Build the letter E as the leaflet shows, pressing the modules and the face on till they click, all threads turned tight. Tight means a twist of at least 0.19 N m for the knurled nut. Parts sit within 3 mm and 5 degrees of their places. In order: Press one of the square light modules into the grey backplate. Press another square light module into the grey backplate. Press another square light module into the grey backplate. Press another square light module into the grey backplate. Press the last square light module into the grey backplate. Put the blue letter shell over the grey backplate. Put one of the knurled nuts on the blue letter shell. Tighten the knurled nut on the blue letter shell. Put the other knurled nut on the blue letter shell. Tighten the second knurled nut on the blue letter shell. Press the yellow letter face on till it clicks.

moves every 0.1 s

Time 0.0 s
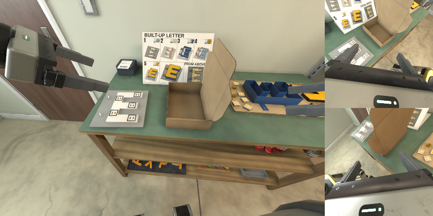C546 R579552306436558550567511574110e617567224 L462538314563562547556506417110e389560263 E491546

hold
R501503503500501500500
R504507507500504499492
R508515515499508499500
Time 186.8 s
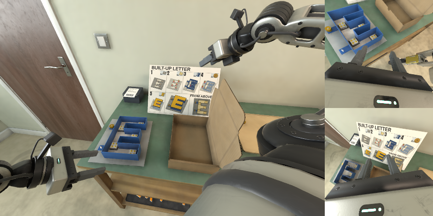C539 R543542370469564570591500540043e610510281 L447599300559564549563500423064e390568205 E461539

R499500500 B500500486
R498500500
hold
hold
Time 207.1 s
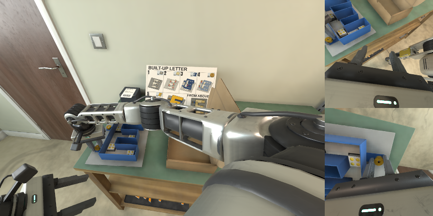C539 R424627330500600500402500479025e494561316 L449599280559565548563500422064e388564187 E461539

R501498501499552500500
R501498501500552500500
R501498501500552499500e500504497
R501498501500553499500
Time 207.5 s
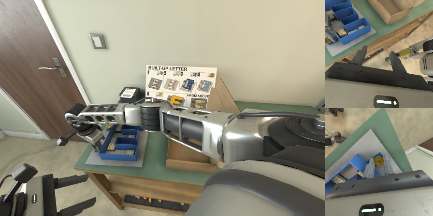C539 R424628330500600499416500555025e494562315 L449599280559565548563500422064e388564187 E461539

R501498501500553500500
R501498501500552500500
R501498501500552499500
R501498501500552499500
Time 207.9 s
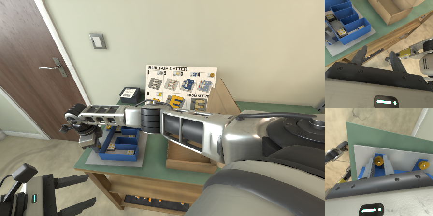C539 R424628330499600500480500598025e494563315 L449599280559565548563500422064e388564187 E461539

R501498501500552499500
R501498501500552500500e499505497
R501498501500552500500
R500498501500552500500
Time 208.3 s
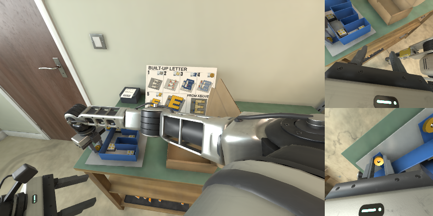C539 R424628330499600500555500584025e494566313 L449599280559565548563500422064e388564187 E461539

R500498501499552500500
R501498501499552500500
R501498501500552500500
R501498501500552500500
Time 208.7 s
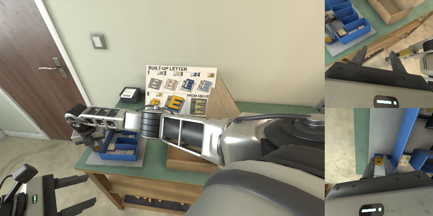C539 R424628330499600500598501521025e494567312 L449600280559565548563500422064e388564187 E461539

R501498501500552499500e498505495
R501498501500553499500
R501498501500553500500
R501498501500552500500
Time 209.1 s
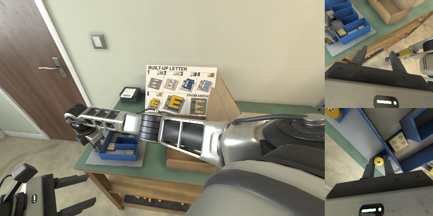C539 R424628330499600500583501445025e494569310 L449599280559565548563500422064e388564187 E461539

R501498501500552499500
R501498501500552499500
R501498501500550500500
R501498501500534500500
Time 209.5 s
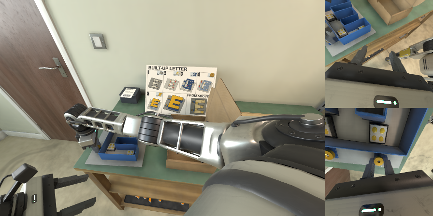C539 R424628330499600500521500402025e493570309 L449599280559565548563500422064e388564187 E461539

R501498501500514500500
hold
hold
R500500500500500500500
hold
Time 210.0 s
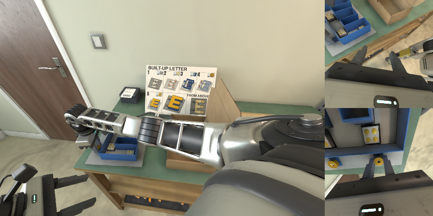C539 R424628330499600500509500400025e493571308 L449599280559565548563500422064e388564187 E461539

hold
hold
R500500500500500500510
R500500500500500500508
hold
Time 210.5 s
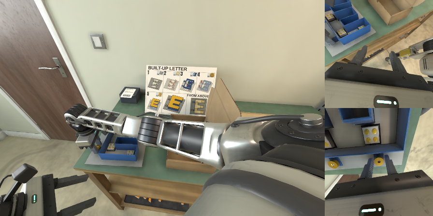C539 R424628330499600500508500400033e493571308 L449599280559565548563500422064e387564187 E461539

R500498500
R501497501500499499500
R501497501499486499500
R500498500499465499500
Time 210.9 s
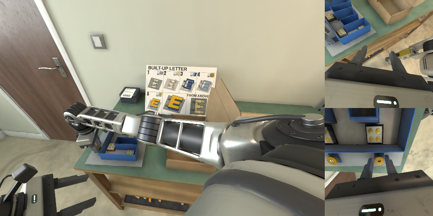C539 R424626330500600499524499403033e493570309 L449599280559565548563500422064e387564187 E461539

R500500500500452500500
R500500500500448501500
R500500500500448500500
R500500500500448500500
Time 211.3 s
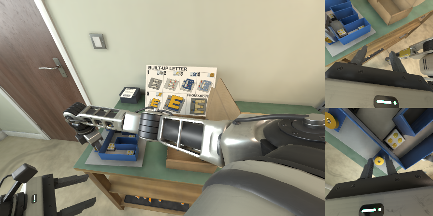C539 R424627330501600500585499448033e493568311 L449599280559565548563500422064e387564187 E461539

R500500500499448500500
R500499500499448500500
R500500500500448500500
R500500500500448501500
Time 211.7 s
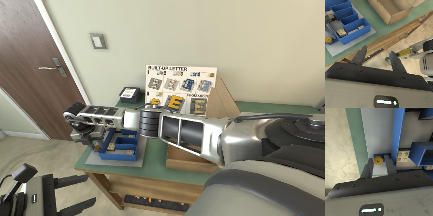C539 R424627330501600500597499523033e493565313 L449599280559565548563500422064e388564187 E461539

R500500500500448501500
R500500500500448500500e500499501
R500500500499449500500
R500500499499449500500
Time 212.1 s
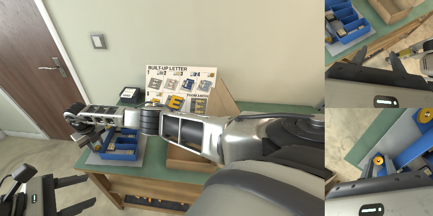C539 R424626330501600499553500585033e494564314 L449599280559565548563500422064e388564187 E461539

R500500500500448500500
R500500500500448500500
R500500501499448500500
R500500501499448501500
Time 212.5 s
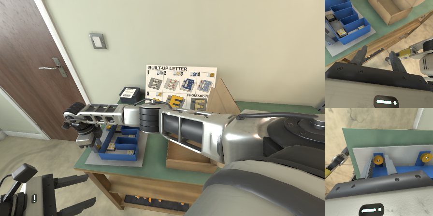C539 R424627330501600499477501597033e493562315 L449599280559565548563500422064e387564187 E461539

R499499500500448501500
R500500500500448500500
R500500499500448500500
R500500499499448500500
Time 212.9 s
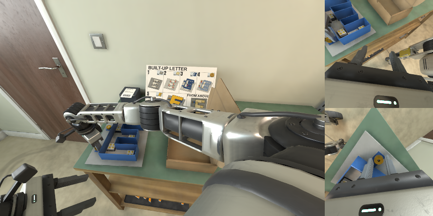C539 R424626330500600500415500552033e494561316 L449599280559565548563500422064e388564187 E461539

R500500500499448500500e500500499
R500500500500448500500
R500500500500448500500
R500499501500448501500
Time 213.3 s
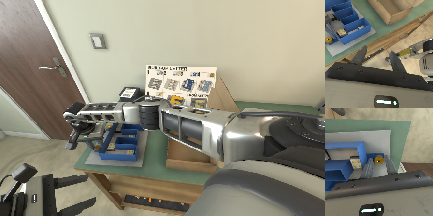C539 R424626330500600500403500477033e493560316 L449599280559565548563500422064e388564187 E461539

R500500500499448500500
R500500500499448500500
R500500500500462500500
R500500500500483500500
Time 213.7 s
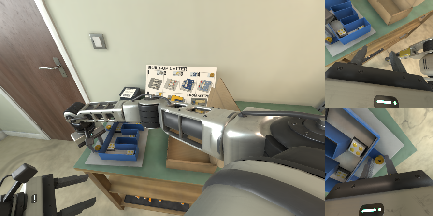C539 R424626330501600500435500424033e493559317 L449599280559565548563500422064e387564187 E461539

R500500500500496500500
hold
R500500500500501500467
hold
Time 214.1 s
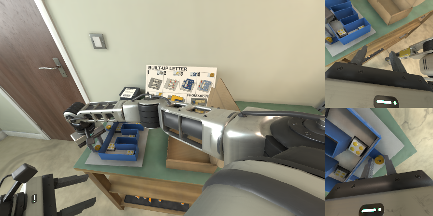C539 R424626330500600499436500423024e493559317 L449599280559565548563500422064e388564187 E461539

R499501499500501501500
R500502500501514501500
R500502500501535500500
R500502500500548500500
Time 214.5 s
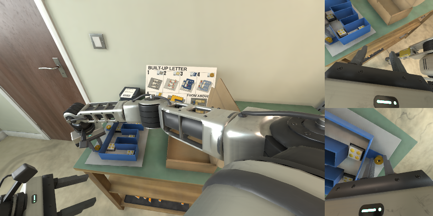C539 R424626330500600500414500449024e494559317 L449599280559565548563500422064e387564187 E461539

R500502500500552500500
R500502500500553500500
R500502500500553500500e500506497
R500502500500553500500
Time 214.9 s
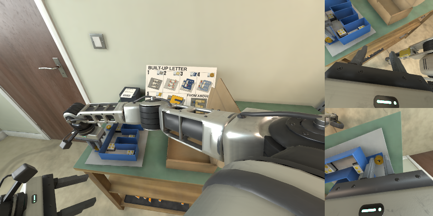C539 R424626330500600500403500525024e494560316 L449599280559565548563500422064e387564187 E461539

R500502500500553500500
R500502500500553500500
R500502500500553500500
R499502500500553500500
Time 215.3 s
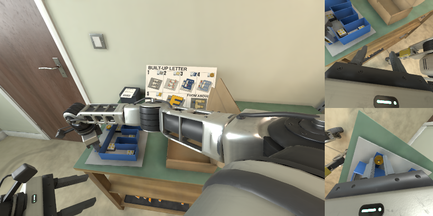C539 R424626330500600500449500586024e494562316 L449599280559565548563500422064e387564187 E461539

R499502500500553500500
R499502500500553501500
R500502500500552501500e501508497
R500502500500552500500
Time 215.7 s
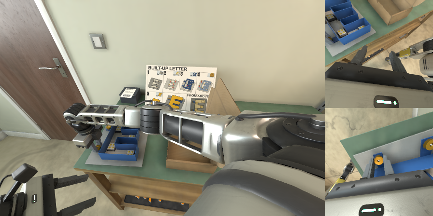C539 R424627330500600500515500599024e494564315 L449599280559565548563500422064e387564187 E461539

R499502500500553500500
R499502500500553500500
R499502500500553500500
R500502500500553500500
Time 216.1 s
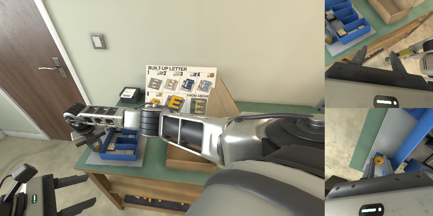C539 R424627330500600500586500551024e493565313 L449599280559565548563500422064e387564187 E461539

R500502500500553500500
R500502500500553500500
R499502500500553500500
R500502500500553500500e499508494
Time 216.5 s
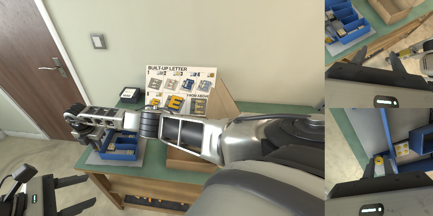C539 R423627330500600500597500475024e493566312 L449599280559565548563500422064e387564187 E461539

R500502500500552500500
R500502500500552500500
R500502500500553500500
R500502500500553500500
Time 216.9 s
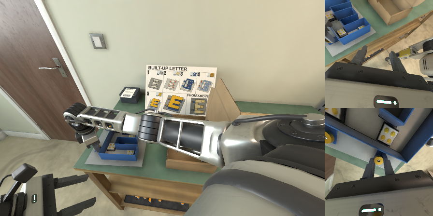C539 R424627330500600500551500414024e493569310 L449599280559565548563500422064e387564187 E461539

R500502500500553500500
R500502500500539500500
R500502500500518500500
hold
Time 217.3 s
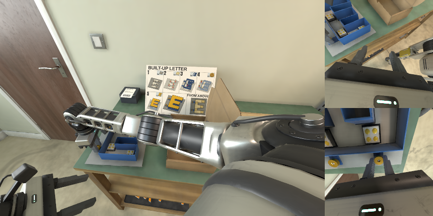C539 R424627330500600500509500400024e493570309 L449599280559565548563500422064e387564187 E461539

hold
R500502500500501500510
R500502500500501500508
hold
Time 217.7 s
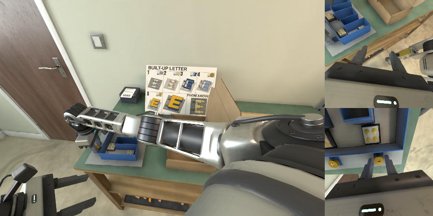C539 R424627330500600500508500400032e493570309 L449599280559565548563500422064e387564187 E461539

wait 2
R500501500
R500502500500495500500
R500502500500476500500
R500500500501457500500
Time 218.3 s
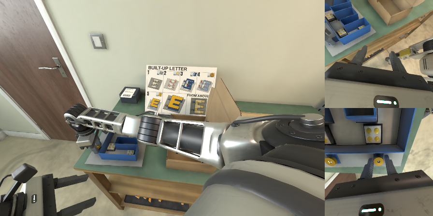C539 R424628330500600500523500403032e493570309 L449599280559565548563500422064e387564187 E461539

R500500500500449500500
R500500500500448500500
R500500500500448500500
R500500500500448500500e500498501
